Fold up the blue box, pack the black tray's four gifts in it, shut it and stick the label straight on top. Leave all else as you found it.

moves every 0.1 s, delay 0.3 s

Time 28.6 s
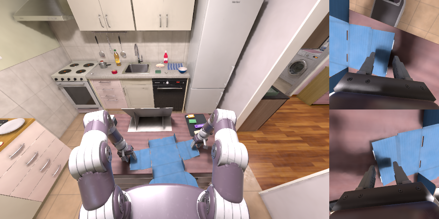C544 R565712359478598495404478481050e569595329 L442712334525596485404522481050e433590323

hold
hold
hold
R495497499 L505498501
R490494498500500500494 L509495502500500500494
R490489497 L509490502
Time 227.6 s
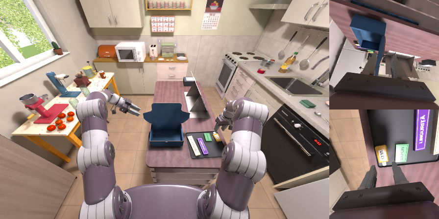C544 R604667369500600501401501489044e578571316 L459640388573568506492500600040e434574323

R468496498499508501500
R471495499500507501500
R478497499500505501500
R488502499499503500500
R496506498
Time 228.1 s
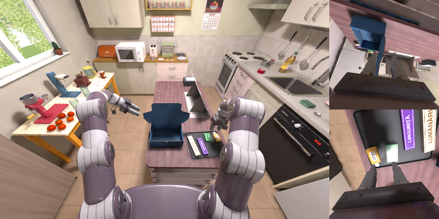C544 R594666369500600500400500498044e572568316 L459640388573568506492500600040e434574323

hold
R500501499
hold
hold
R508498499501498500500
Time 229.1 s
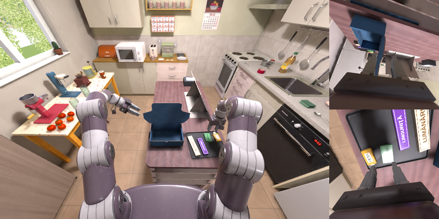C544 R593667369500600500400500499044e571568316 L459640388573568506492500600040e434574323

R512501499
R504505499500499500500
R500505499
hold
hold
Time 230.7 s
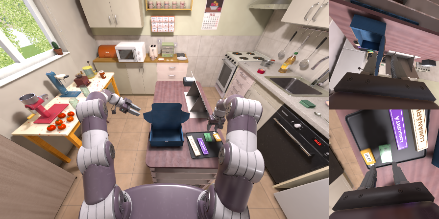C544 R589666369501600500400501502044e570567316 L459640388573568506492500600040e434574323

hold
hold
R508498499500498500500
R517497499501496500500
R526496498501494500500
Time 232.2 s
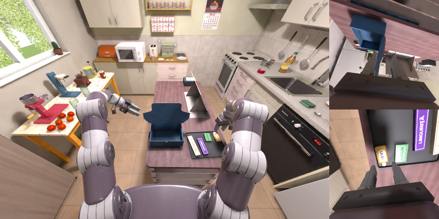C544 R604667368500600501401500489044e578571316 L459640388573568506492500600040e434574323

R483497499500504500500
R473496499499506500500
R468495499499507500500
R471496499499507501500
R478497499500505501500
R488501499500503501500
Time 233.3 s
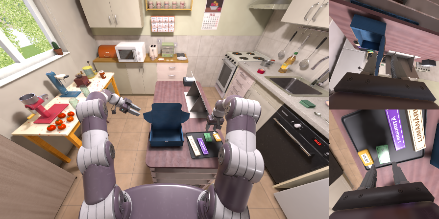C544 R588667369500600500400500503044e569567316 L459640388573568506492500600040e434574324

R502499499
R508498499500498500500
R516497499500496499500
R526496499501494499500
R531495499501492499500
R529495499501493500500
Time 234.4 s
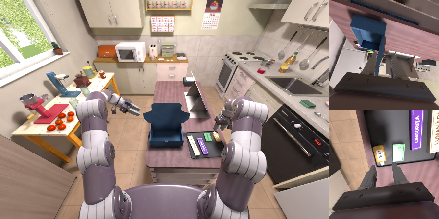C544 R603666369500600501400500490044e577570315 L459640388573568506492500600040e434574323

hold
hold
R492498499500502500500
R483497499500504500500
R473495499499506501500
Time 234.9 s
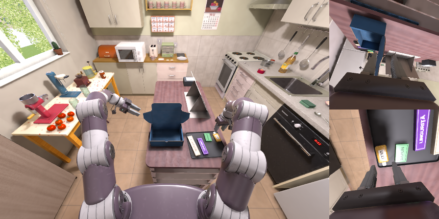C544 R604667369501600501401501489044e578571316 L459640388573568506492500600040e434574323

R468495498499508501500
R471496498499507501500
R478497499499505501500
R488501499500503500500
R496505499500501500500
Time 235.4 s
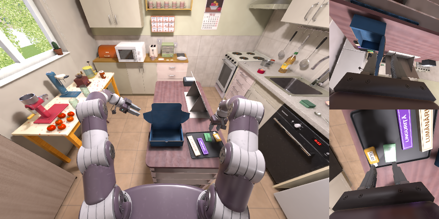C544 R592666369500600500400500499044e572568316 L459640388573568506492500600040e434574323

R499504499
R500501499
hold
hold
R508498499500498500500
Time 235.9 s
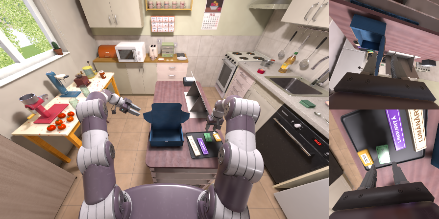C544 R588667369500600500400500503044e569568316 L459640388573568506492500600040e434574323

R517497499501496500500
R526497498501494500500
R531496498501493499500
R530496499501493499500
R523497498501494499500
R512501499
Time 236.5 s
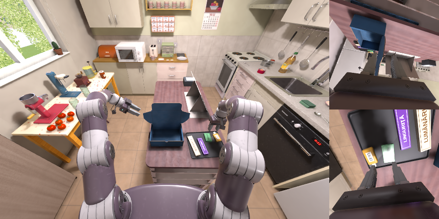C544 R594667369500600500400500497044e573569316 L459640388573568506492500600040e434574323

R503505499
R500504499500500500500
hold
hold
R492498499500502500500
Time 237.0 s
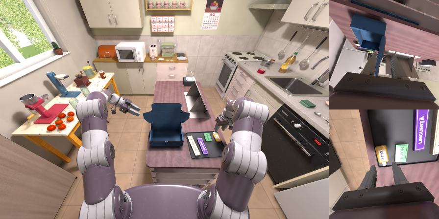C544 R604667369501600501401501489044e577571316 L459640388573568506492500600040e434574324

R482497499500504500500
R473496499499506500500
R468495499499508501500
R471496499499507501500
R477497499500505500500
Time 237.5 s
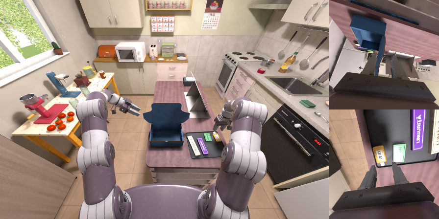C544 R601667369501600501400501492044e576570316 L459640388573568506492500600040e434574323

R487502498500503500500
R496505499
hold
R501501499
hold
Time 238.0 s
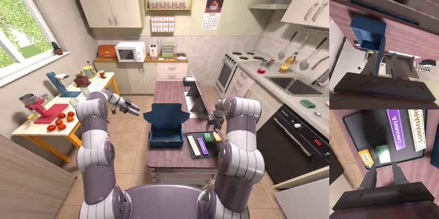C544 R588666369501600500400501503044e569567316 L459640388573568506492500600040e434574324

hold
R508498499500498500500
R517497499500496500500
R526496499501494500500
R531495499501492500500
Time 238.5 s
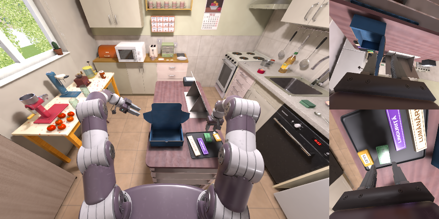C544 R588668369500600500400500503044e569568316 L459640388573568506492500600040e434574323

R529495499501493499500
R523497498501495499500
R513502499
R504505499500499500500
R500504499
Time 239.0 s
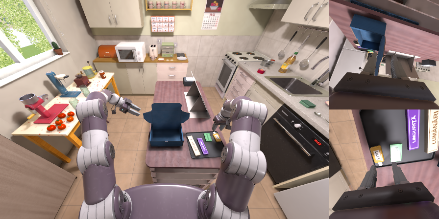C544 R601666369500600501400500492044e576570315 L459640388573568506492500600040e434574323

R499501499
hold
hold
R492498499500502500500
R482497499500504500500
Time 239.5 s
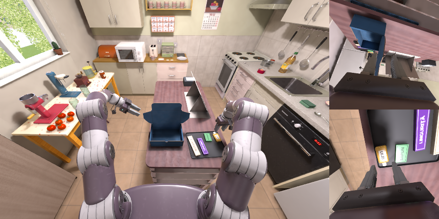C544 R604667368500600501401500489044e578571316 L459640388573568506492500600040e434574323

R473496499499506500500
R468495499499507500500
R470495499499507501500
R477496500500506501500
R487502499
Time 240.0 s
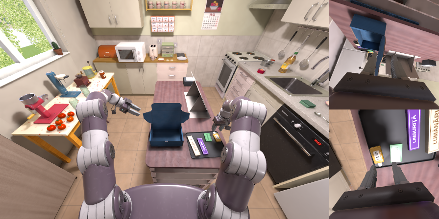C544 R598667369501600501400501495044e574569316 L459640388573568506492500600040e434574323

R496506499
hold
hold
R500499499500500500500
hold
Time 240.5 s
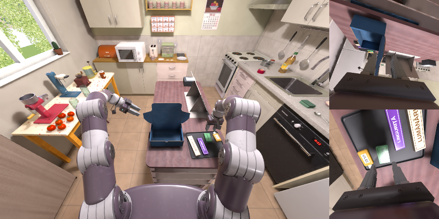C544 R588667369500600500400500503044e569568316 L459640388573568506492500600040e434574324

R501499499
R508498499500498500500
R517497499500496500500
R526496499501494500500
R531496499501493499500
R530496498501493499500
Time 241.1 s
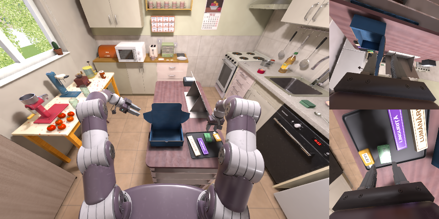C544 R590667369500600500400500501044e570568316 L459640388573568506492500600040e434574323

R523497499501494499500
R512501499
R504505499
R500505499
hold
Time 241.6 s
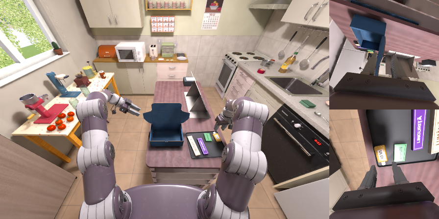C544 R604666369500600501401501489044e577570315 L459640388573568506492500600040e434574324

hold
hold
R491498498500502500500
R482496499500504501500
R473495499499506501500
R469495499499507500500e485490503 Le499502501
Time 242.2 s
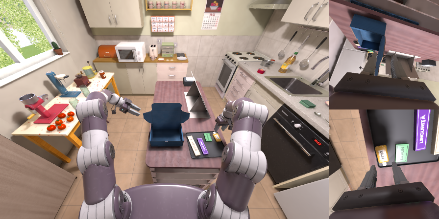C544 R604668369501600501401501489044e578571316 L459640388573568506492500600040e434574323

R471495499499507500500
R477497499499506501500
R487501499
R496505498
R500505498
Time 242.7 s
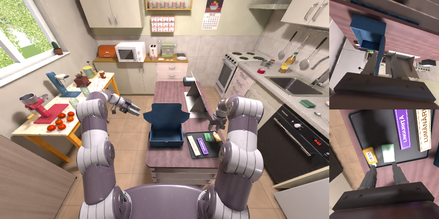C544 R591666369501600500400501500044e571567316 L459640388573568506492500600040e434574323

hold
hold
hold
R508497499501498500500
R517496499501496500500
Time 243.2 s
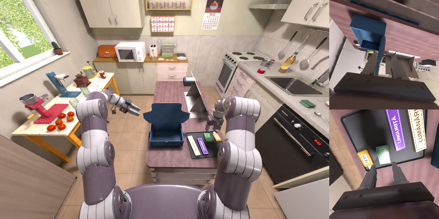C544 R588668369500600499400500503044e569567317 L459640388573568506492500600040e434574323

R526496499501494499500
R531496499501493499500
R529496499501493499500
R523497498501494500500
R512501499
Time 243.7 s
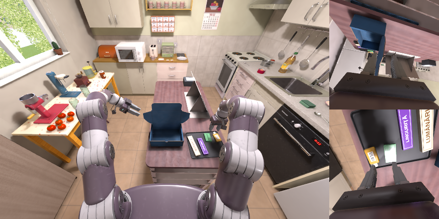C544 R596666369500600501400500496044e573568316 L459640388573568506492500600040e434574323

R503505499500499499500
R500504499
hold
hold
R492498499500502500500
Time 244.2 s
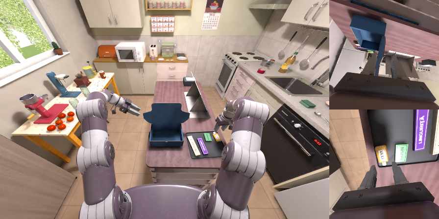C544 R604667369501600501401501489044e578570316 L459640388573568506492500600040e434574323

R483497499500504501500
R474496499499506501500
R469496498499507500500
R471496499499507500500
R477497499499506501500
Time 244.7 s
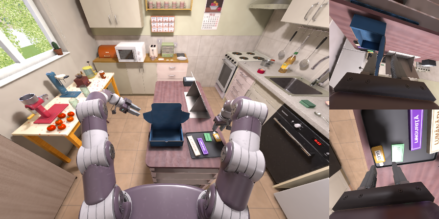C544 R599667369500600501400500493044e576569316 L459640388573568506492500600040e434574323

R487502498
R496506498
hold
hold
hold
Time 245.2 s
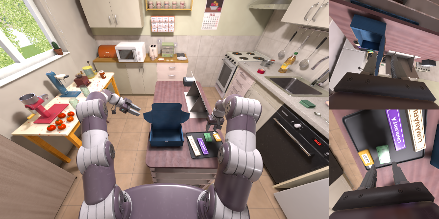C544 R588667369500600499400500502044e570567316 L459640388573568506492500600040e434574324

R500499499
R501499499
R508498499501498500500
R517497500501496500500
R526496500501494499500
R531496499501493499500
R528496499501493499500
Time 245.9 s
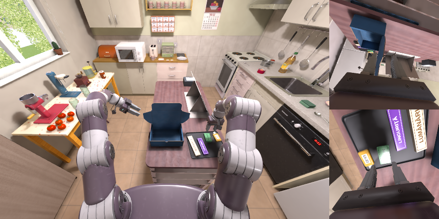C544 R589667369500600500400500501044e570567316 L459640388573568506492500600040e434574323

R522497500501495499500
R512501500500497500500
R504505499500499500500
R500505498
hold
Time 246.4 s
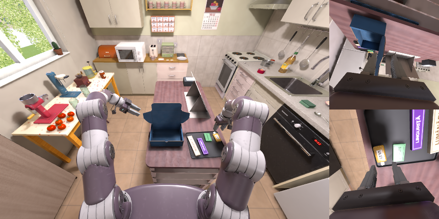C544 R603666369501600501400501490044e577569316 L459640388573568506492500600040e434574323

hold
hold
R492498499500502500500
R482497499500504500500
R473495499499506500500
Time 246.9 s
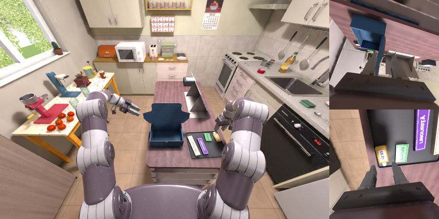C544 R604668369500600501401501489044e578571316 L459640388573568506492500600040e434574323

R468494499499508500500
R470495499499507501500
R477497499499505501500
R487502499500503501500
R496506499
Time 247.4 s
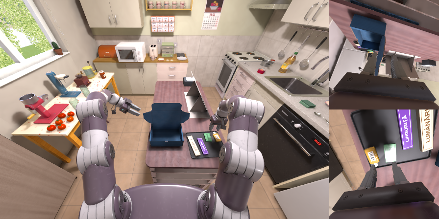C544 R592666369501600500400501499044e572568316 L459640388573568506492500600040e434574323

hold
hold
hold
hold
R508498499500498500500
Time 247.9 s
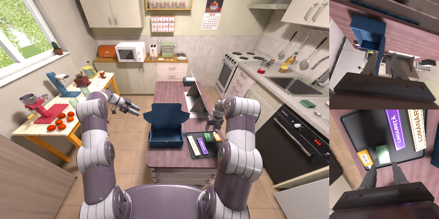C544 R588667369500600500400500503044e569567316 L459640388573568506492500600040e434574323

R517498499500496500500
R526497499501494499500
R532496499501492499500
R530495499501493499500
R523497499501495500500
R512501499501497500500
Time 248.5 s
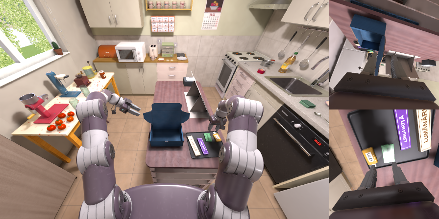C544 R594667369500600500400500497044e573568316 L459640388573568506492500600040e434574323

R503505499
R500504499500500499500
hold
hold
R491498498500502500500
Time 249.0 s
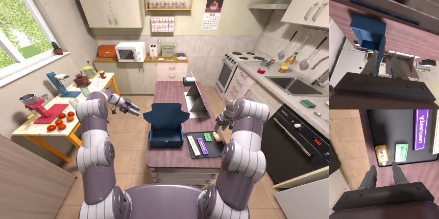C544 R604667369500600502401500489044e578571316 L459640388573568506492500600040e434574323

R482497498500504500500
R474496498499506500500
R469495499499507501500
R471496499499507501500
R477497498499506501500
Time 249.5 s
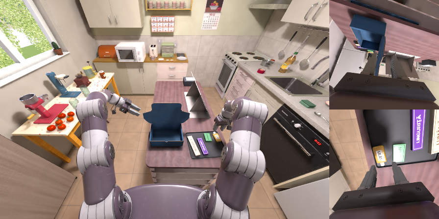C544 R601667369501600501400501492044e576569316 L459640388573568506492500600040e434574323

R488502498
R496505499
R500504499
hold
hold
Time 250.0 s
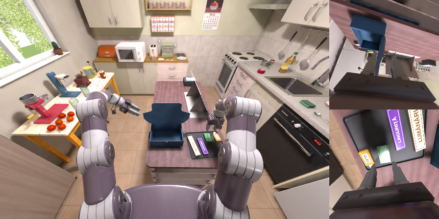C544 R588666369500600500400500503044e570567316 L459640388573568506492500600040e434574324

hold
R508498499501498500500
R517497499501496500500
R526497499501494499500
R531496499501493499500
